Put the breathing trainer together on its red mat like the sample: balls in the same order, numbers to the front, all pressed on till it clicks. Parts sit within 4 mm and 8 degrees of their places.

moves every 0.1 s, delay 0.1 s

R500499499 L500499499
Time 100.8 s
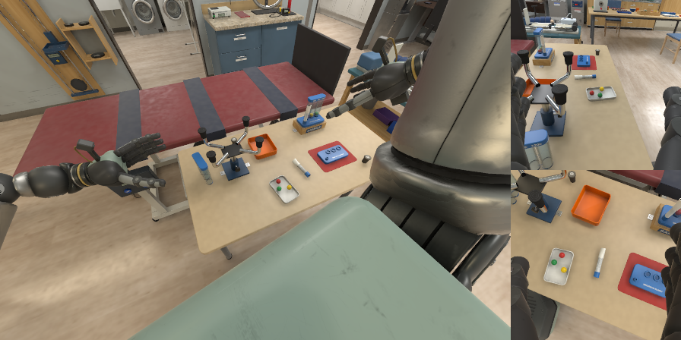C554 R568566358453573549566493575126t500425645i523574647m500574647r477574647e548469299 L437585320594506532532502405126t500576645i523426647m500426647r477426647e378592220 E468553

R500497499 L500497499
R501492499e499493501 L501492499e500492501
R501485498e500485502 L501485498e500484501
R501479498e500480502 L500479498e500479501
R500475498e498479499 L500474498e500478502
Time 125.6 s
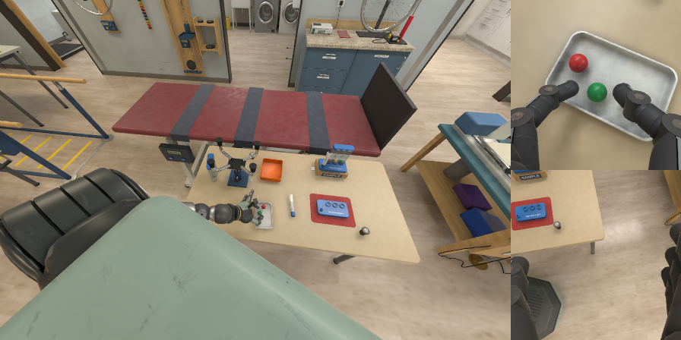C554 R649566226523574564596493474126t500425645i523574647m500574647r477574647e588470218 L508694327561572533539508408032t500526645i523398629m500476647r477398629e396605291 E532553

L499505499t500498500i500502502m500504499r500502502
L499501499t500499500i500499500m500501500r500499500
hold
Lt500498500i500502502m500503500r500502502
Lm500503499
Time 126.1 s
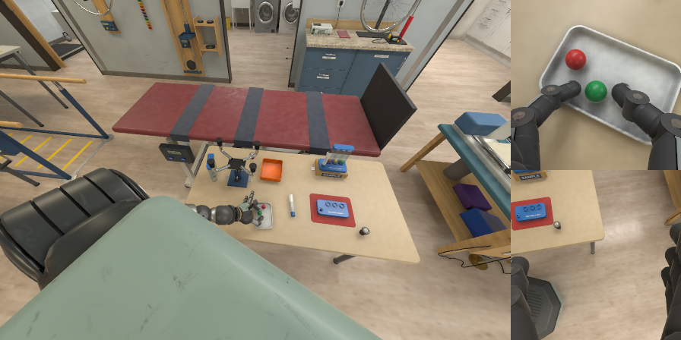C554 R649566226523574564596493474126t500425645i523574647m500574647r477574647e588470219 L508695327562571533539508408028t500524645i523398630m500478646r477398630e396606291 E532553

Li500503503m500503499r500503503
Lt500498500m500502500
Li500502502m500502500r500502502
Lt500498500
Lt500497500
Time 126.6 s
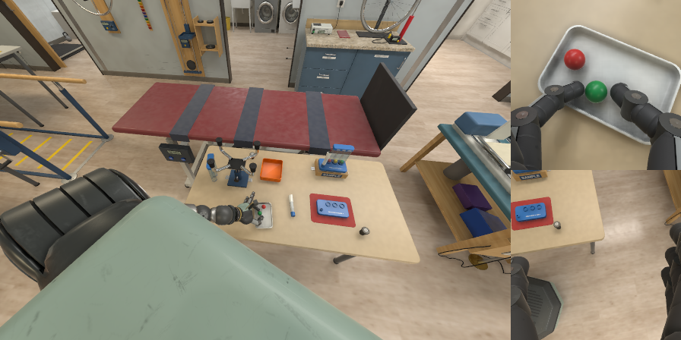C554 R649566226523574564596493474126t500425645i523574647m500574647r477574647e588470219 L508695327562571533539508408023t500523645i523401633m500482646r477401633e396606291 E532553

Lm500501500
Lm500501500
Lt500498500m500502500
hold
Lt500498500
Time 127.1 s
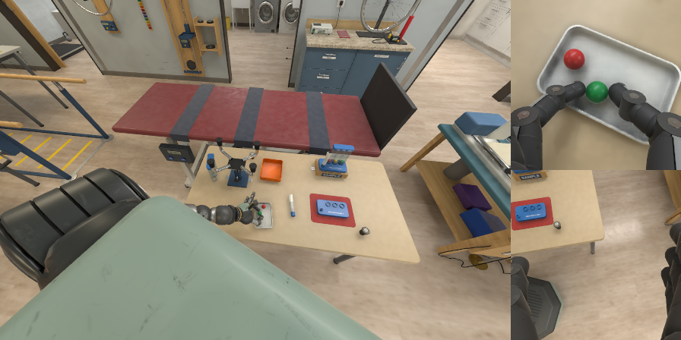C554 R649566226523574564596493474126t500425645i523574647m500574647r477574647e588470219 L508695327562572533539508408020t500521645i523402634m500483646r477402634e396606291 E532553

hold
Lt500497499m500502499
hold
hold
Lt500498500
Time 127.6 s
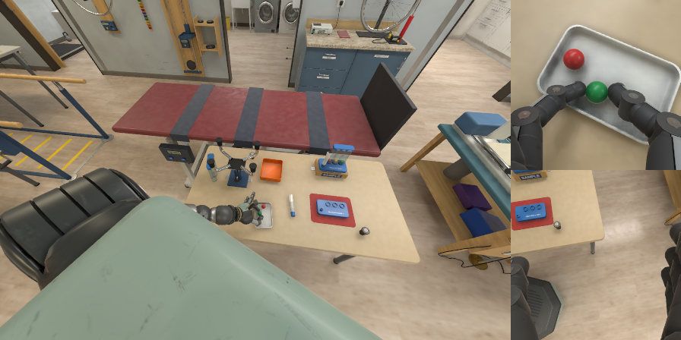C554 R649566226523574564596493474126t500425645i523574647m500574647r477574647e588470219 L508695327562572533539508408019t500520644i523402634m500483646r477402634e396606291 E532553

hold
hold
hold
hold
L501487500
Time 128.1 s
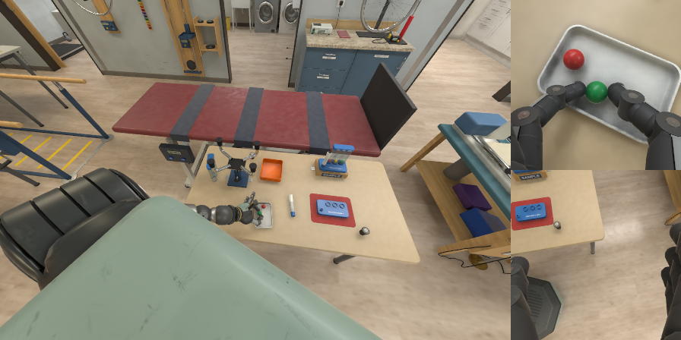C554 R649566226523574564596493474126t500425645i523574647m500574647r477574647e588470219 L508695327562572533539508408019t500520645i523402634m500483646r477402634e396606291 E532553

L506474501
L524471502500499500500
L542476502
L552482503499498500500e535528505
L557485504499498500500e543531506
